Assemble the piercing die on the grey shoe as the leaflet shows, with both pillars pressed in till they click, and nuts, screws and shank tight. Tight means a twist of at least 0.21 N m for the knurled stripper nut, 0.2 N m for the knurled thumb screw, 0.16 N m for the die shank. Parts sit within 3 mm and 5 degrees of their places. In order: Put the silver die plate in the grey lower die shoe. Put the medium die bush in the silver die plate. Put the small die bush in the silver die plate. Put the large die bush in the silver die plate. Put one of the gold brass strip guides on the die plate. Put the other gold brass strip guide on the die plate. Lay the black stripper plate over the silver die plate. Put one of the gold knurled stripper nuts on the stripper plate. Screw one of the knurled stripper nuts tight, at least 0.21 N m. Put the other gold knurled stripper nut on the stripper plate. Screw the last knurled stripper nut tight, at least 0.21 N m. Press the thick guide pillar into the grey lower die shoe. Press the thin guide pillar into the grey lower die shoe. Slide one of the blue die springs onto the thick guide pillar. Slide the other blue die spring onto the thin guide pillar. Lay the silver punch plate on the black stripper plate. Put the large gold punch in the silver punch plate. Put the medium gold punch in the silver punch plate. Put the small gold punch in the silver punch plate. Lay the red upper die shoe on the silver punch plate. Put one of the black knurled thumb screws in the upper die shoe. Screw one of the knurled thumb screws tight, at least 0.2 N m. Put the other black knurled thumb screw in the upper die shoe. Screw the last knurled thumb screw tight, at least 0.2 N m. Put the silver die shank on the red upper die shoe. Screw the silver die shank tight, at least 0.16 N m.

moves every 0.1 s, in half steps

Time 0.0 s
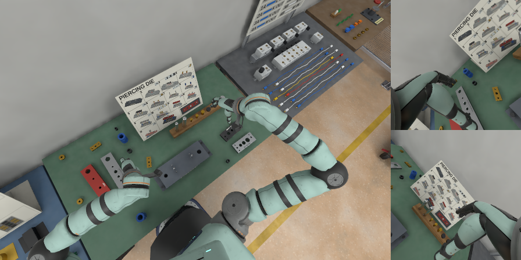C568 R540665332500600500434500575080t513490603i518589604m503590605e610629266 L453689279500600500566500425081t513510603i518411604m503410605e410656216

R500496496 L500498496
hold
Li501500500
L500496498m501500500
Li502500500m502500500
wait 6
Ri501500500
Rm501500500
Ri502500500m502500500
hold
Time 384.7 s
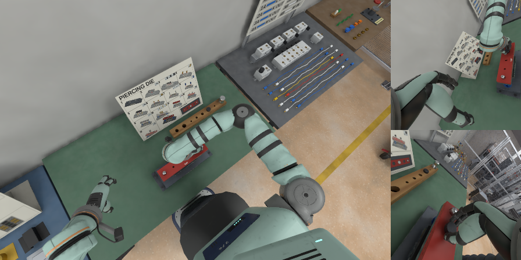C568 R514713303500600500593500538021t513522605i521556606m505556606e555644319 L447653254500600500510500401066t512500604i520421605m505421605e426614160

R502498500t500507498i499496499m500498499
Rm500498498
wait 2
R506496500
hold
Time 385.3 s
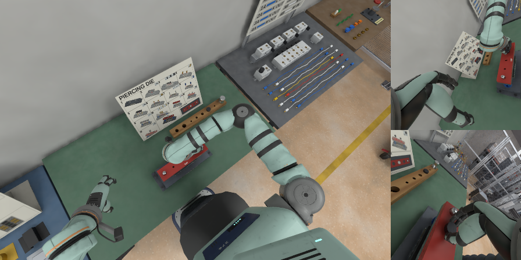C568 R514713303500600500593500537021t512522605i520556606m505556605e555644319 L446653254501600500510500401066t512500604i520421605m505421605e426614160

R504498500
hold
hold
R504498500500544500500
R504498500500588500500
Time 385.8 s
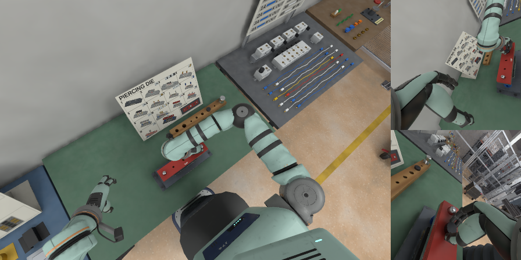C568 R515713303500600500599500515021t512521605i520555606m505556605e555643319 L447653254500600500510500401066t512500604i520421605m505421605e426614160

R504498500500604502500
R504496500500606502500
R504496500498606500500t503507498m500498500
R504498500498606500500
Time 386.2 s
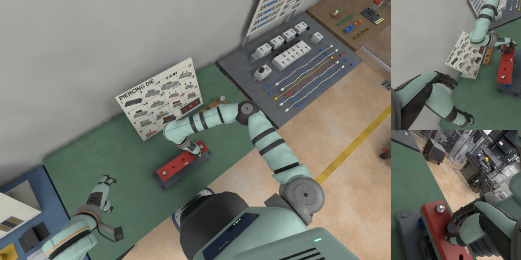C568 R515713303500600500580500440021t511522605i520555606m505556605e559642321 L447653254500600500510500401066t512500604i520421605m505421605e426614160

R504498500500606502500
R504496500500606502500
R504496500498606500500
R502498500498606500500
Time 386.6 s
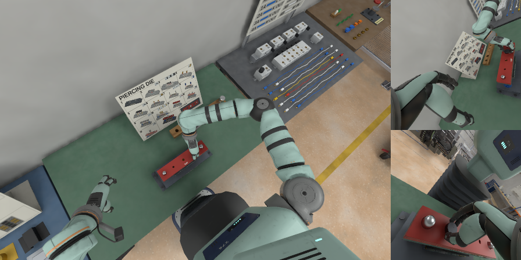C568 R515713303500600500513500401021t513522604i520555606m506557606e574643326 L447653254500600500510500401066t512500604i520421605m505421605e426614160

R502498500500606502500e584490513
R502498500500606502500t501505499i500498499
R502498500498606502500t500501500i500499500m500499500
R502498500498590502500t500499500i499500500m500501500
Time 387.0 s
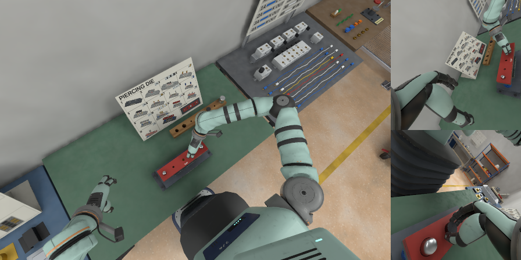C568 R515713303501600500440501420022t513522604i521556606m506558606e591640328 L447653254500600500510500401066t512500604i520421605m505421605e426614160

R502496500500516502500t500498500i500501500m500501500e510492500
R502498500500440502500t500497500i500502500m500502500
R500498500500404500500t500497500i500502500m500502500
R500496498500396500500t500496500i500504500m500504500e418518493
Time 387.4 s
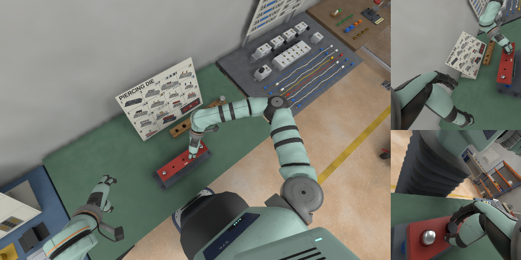C568 R515713304500600500479500402027t513519604i520559606m506560606e587643328 L447653254500600500510500401066t512500604i520421605m505421605e426614161

R500496498500394500500t500498500
R502496496500394500500i500503499m500502499
R502498496502394498500t500499500m500500499e416500481
R502498498504396498500
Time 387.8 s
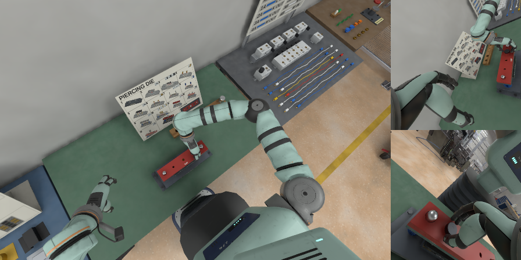C568 R515713303499600499555500417032t513518604i520562605m506562605e569644324 L447653254500600500510500401066t512500604i520421605m505421605e426614160

R502498498502396500500
R502496500502394500500
R502498500504394500500
R504498498504396500500t500502500i500498500m500497500
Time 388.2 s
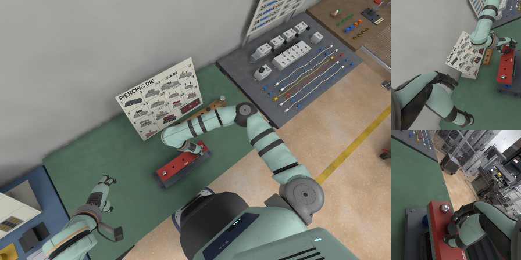C568 R515713303499600499598501481032t513517604i520562605m506562605e558644320 L447653254500600500510500401066t512500604i520421605m505421605e426614160

R504496498502396500500t500504500i500496500m500495500
R502496500502402500500m500495500
R502498500502438500500t500504500i500496500m500495500
Rt500498500i500496500m500495500
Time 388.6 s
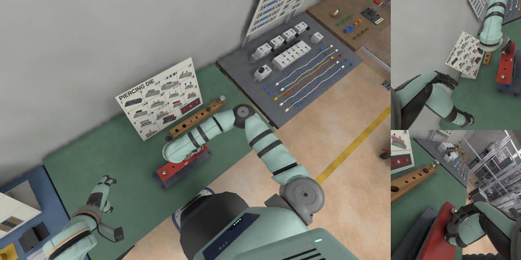C568 R515713303500600500593501538024t513520604i520558605m506556605e556645319 L447653254500600500510500401066t512500604i520421605m505421605e426614160

R502498500502498500500i500496500m500495500
Ri500496500m500500499
R502498498500508500500i500496500m500501499
R502498498500546500500i499496500
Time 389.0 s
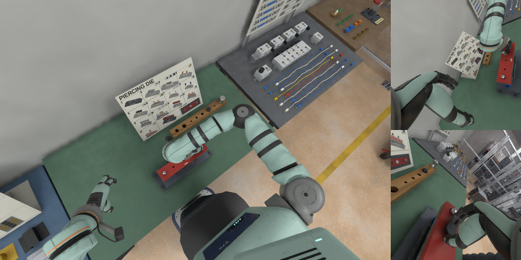C568 R515713303500600500595500531024t513518604i521554605m506556605e555645319 L447653254500600500510500401066t512500604i520421605m505421605e426614160

R502498500500584500500t500503500i499499500m500497500
R502496500500600500500t500506499i499498499m500496499
R502496498500604502500
R502496498500604502500t500505499m500495499
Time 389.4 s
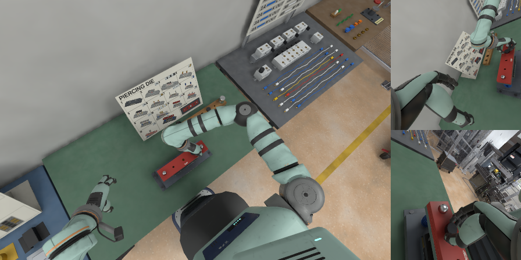C568 R515713303500600501590501457021t513521604i520554605m506556605e557642320 L447653254500600500510500401066t512500604i520421605m505421605e426614160

R502498498498604502500
R502498498498606500500m499495499
R502496500500604500500
R500496500500604502500e576500519
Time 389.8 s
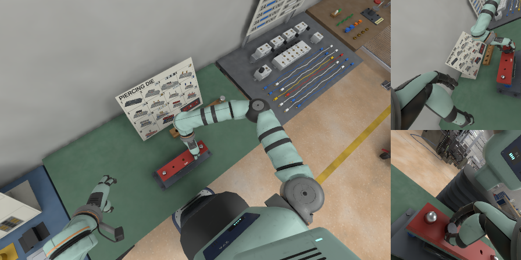C568 R515713303500600501532501405021t513521604i520554605m505555606e570644325 L447653254500600500510500401066t512500604i520421605m505421605e426614160

R502498500500604502500
R502498502498604502500e584492513
R502498502498604502500t501503500m500496499
R504498502500606502500t500501500i500499500m500499500
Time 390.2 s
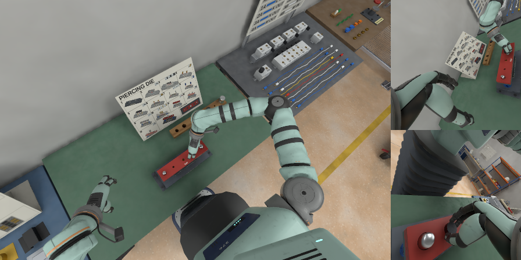C568 R515713303501600500455501411021t513521604i520555605m505555606e587642327 L447653254500600500510500401066t512500604i520421605m505421605e426614160

R504498502500590502500t500499500i500501500m500501500
R504498500500514502500t500498500i500501500m500501500e510492500
R504498500500436500500t500497500i500501500m500502500
R502498498500402500500t500497500i500502500m500502500
